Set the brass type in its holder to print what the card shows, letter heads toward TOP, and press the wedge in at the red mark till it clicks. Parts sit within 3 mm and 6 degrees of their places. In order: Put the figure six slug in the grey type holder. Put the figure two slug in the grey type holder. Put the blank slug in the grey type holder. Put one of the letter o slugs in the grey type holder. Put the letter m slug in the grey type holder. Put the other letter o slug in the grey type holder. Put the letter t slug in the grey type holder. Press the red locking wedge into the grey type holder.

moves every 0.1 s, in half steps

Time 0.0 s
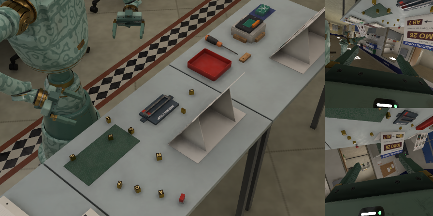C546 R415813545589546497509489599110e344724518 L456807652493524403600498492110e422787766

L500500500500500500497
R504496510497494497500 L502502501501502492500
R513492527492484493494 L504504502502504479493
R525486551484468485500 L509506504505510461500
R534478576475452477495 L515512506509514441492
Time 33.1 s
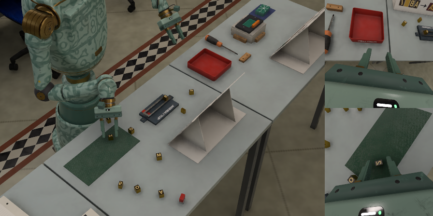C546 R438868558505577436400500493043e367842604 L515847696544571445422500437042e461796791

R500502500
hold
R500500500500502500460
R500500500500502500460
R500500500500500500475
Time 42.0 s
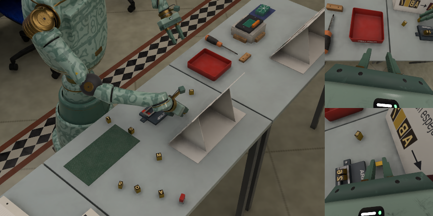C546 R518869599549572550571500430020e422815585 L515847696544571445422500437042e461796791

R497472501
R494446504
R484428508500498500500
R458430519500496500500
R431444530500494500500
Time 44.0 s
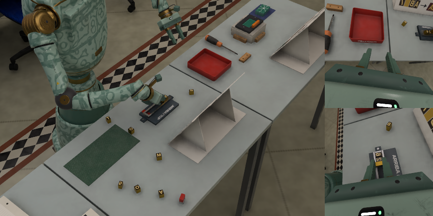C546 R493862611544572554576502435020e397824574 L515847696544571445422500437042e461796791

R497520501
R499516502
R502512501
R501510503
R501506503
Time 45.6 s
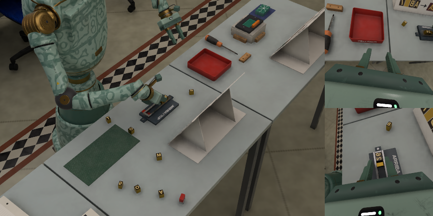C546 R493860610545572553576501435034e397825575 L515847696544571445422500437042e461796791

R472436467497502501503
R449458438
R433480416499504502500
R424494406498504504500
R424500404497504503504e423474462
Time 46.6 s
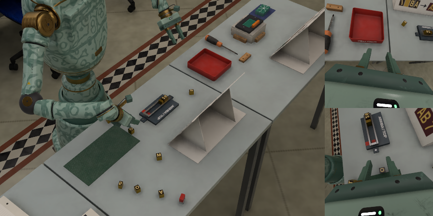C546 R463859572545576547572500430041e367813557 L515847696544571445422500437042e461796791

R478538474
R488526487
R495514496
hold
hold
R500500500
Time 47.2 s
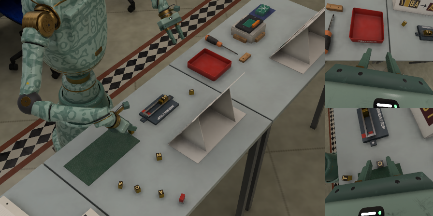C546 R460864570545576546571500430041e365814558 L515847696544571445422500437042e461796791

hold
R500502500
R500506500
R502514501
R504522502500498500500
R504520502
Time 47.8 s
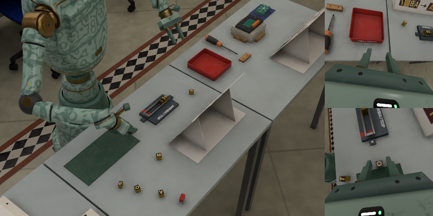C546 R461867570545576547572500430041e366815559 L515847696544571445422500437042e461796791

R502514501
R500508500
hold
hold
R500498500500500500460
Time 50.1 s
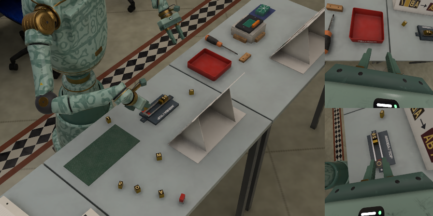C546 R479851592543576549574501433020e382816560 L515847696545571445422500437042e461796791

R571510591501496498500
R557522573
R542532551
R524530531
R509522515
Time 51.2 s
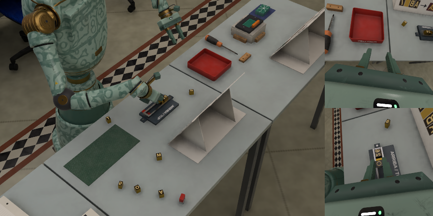C546 R490859607542576549576500434020e396822571 L515847696544571445422500437042e461796791

R497528501502500501500
R500520500
R500514500
R499512502
R504510506
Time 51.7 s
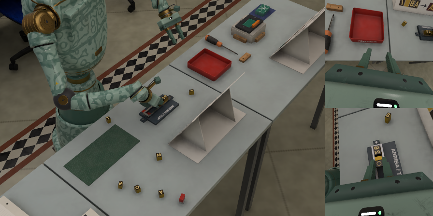C546 R490865608542576550576501435020e396824573 L515847696544571445422500437042e461796791

R507506509
R506502507
hold
hold
R499500497
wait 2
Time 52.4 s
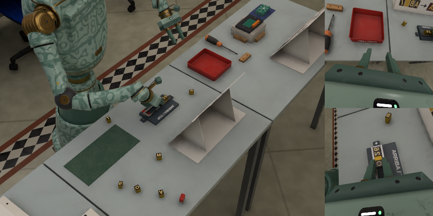C546 R491866609542576550576501435020e397824574 L515847696544571445422500437042e461796791

R498500499
hold
R498500499500500500514
hold
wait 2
R499496502
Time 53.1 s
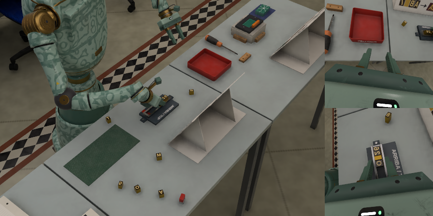C546 R491866609542576550576501434034e396824574 L515847696544571445422500437042e461796791

R499484502
R499468497
R500444485499504502500
R500428468497510501503
R501444429497520503500
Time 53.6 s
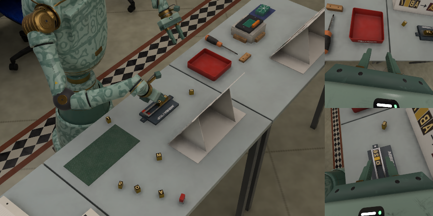C546 R491854604544577547572501431037e397821569 L515847696544571445422500437042e461796791

R501470392496528505500e483476467
R501490371495532507500e481480473
R502496367495534507500
R503498365495536507500
R501500364495536507504
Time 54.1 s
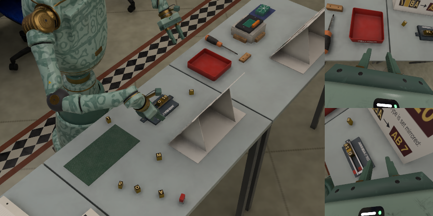C546 R492852570551581529548502412039e393814562 L515847696544571445422500437042e461796791

R499502366495536507500
R499506370495534507500
R499520385496530505500
R501534403498524504500
R502544427498516504500
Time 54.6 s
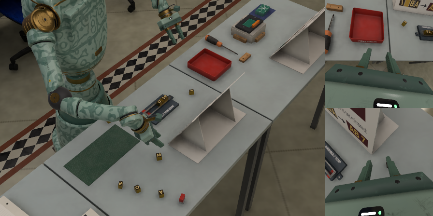C546 R492857540552584514524502403041e396809559 L515847696545571445422500437042e461796791

R500546452497510501500
R500536474
R499524487498504499500
R500512496
hold
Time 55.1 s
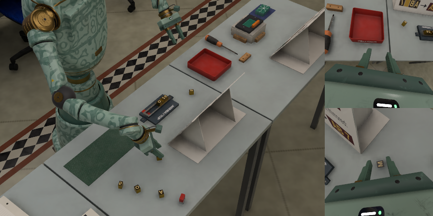C546 R491864534552585511520501402041e399810561 L515847696544571445422500437042e461796791

hold
hold
R502504501
R503512499
R503518499
R503522499
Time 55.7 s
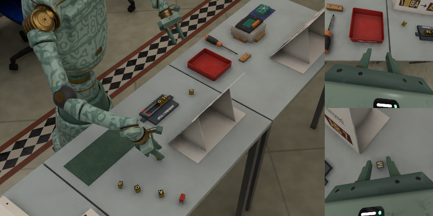C546 R492866534552585511520501402041e400810561 L515847696544571445422500437042e461796791

R503518499497502501500
R501512498
hold
hold
hold
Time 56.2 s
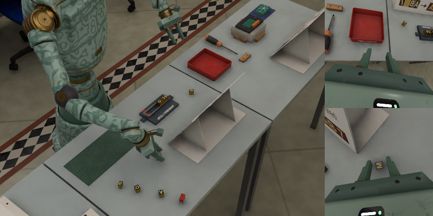C546 R492869534552585510519500402041e401811562 L515847696544571445422500437042e461796791

R500500500500500500460
hold
hold
hold
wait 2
R499484502
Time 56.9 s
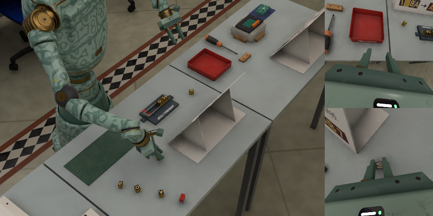C546 R492870534552585510519500402020e402811562 L515847696544571445422500437042e461796791

R499466502500498500500
R497438503500492500500
R495418507499484502500
R493416517497462507500
R491430527495440513500
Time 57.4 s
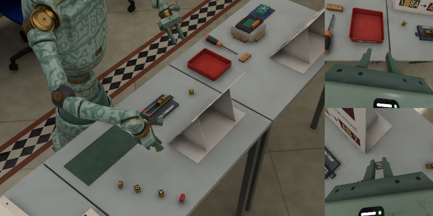C546 R492854536548586515532499405020e400806558 L515846696545571445422500437042e461796791

R492454531493426517500
R492474531490422515500
R491484529488422514500
R488486525487422512500
R488488523483424510500
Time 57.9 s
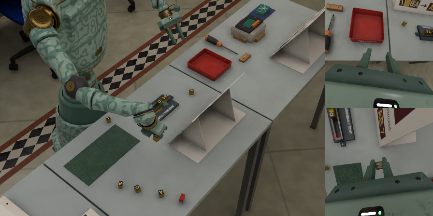C546 R489847543520593531585500447020e415795561 L515847696545571445422500437042e461796791

R490490520482424508500
R492490514480424507500
R494492510479424504500
R494492504476426501500
R497494497474426496500
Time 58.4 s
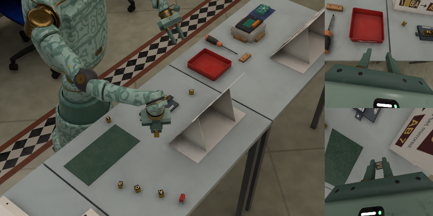C546 R487845546498598519599500513020e423791565 L515847696544571445422500437042e461796791

R500496489473428493500
R502500484474430489500
R505502476474430485500
R508504475475428481500
R508504490482428482500
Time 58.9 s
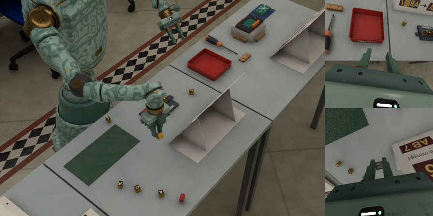C546 R489845541505600495570500571020e417796562 L515847696544571445422500437042e461796791

R507506514490424487500
R504508543499424497500
R501508565503424510500
R497508587502426520500
R493508603501430530500
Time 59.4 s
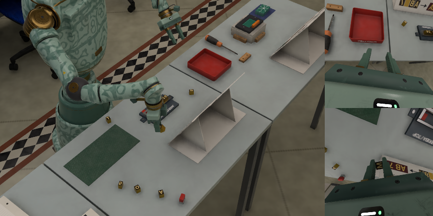C546 R489847554507600498509501600020e415800563 L515847696544571445422500437042e461796791

R491508613498432538500
R490508619493436543500
R490508621486438544500
R490506619480438544500e572470566
R492508615477440540500e573456571
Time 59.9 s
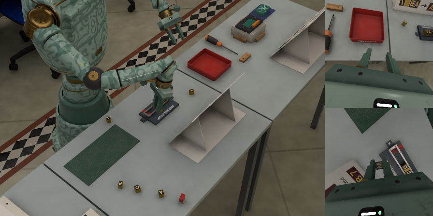C546 R487850584475595484450501587020e430797577 L515847696545571445422500437042e461796791

R493514603475446535500e567460579
R497526576479460526500e546488579
R499538551485472516500e524514568
R498534525493486506500
R499522508
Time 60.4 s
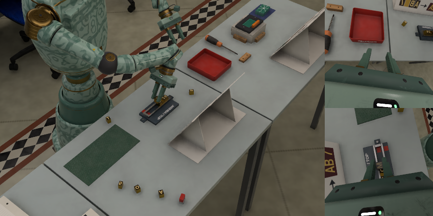C546 R486857602465585460424500565020e440795595 L515847696544571445422500437042e461796791

R500510500500500500500
R500504500
hold
hold
hold
hold
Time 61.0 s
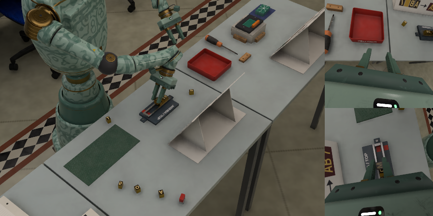C546 R486859602465585460424500565020e440796596 L515847696544571445422500437042e461796791

R494500498
R491504496503500499500
R491514496
R496520498
R500520500
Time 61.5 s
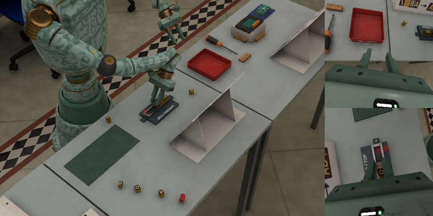C546 R485862602465585461424499566020e439798595 L515847696544571445422500437042e461796791

R500518500
R500516500
R501514503500500500500
R502510505
R504506506
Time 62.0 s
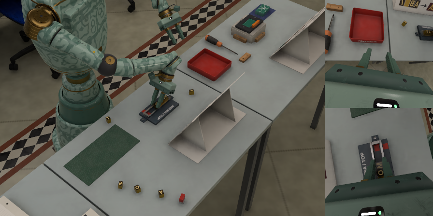C546 R485866602465585461424499565020e439800598 L515847696544571445422500437042e461796791

hold
hold
hold
R500500500
hold
hold
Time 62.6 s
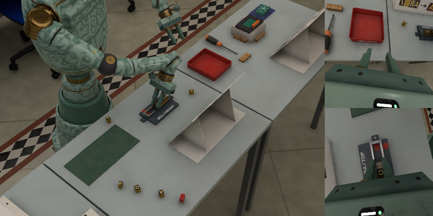C546 R485866602465585461424499565020e439800598 L515847696544571445422500437042e461796791

R500500500501500498514
hold
hold
R500498500500500500500
R498490499
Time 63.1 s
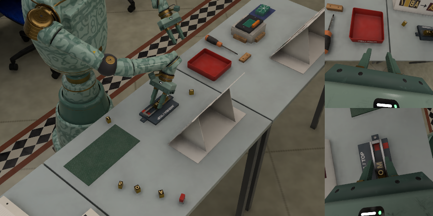C546 R485866602465585461424499565034e439800598 L515847696544571445422500437042e461796791

R498476499
R498454499500502500500
R494430500500506500500e510452465
R485414494500520500500e515418452
R469412487499542502500e513400447
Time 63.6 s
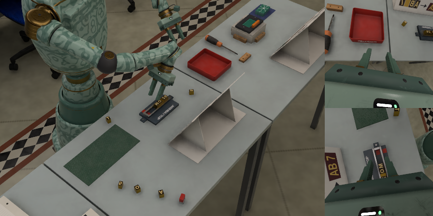C546 R483850601462585464431500572034e441790590 L515847696545571445422500437042e461796791

R458428481498562504500
R451454478500576504500
R450476480500580504503
R451486478500582504500
R453488479500580504500
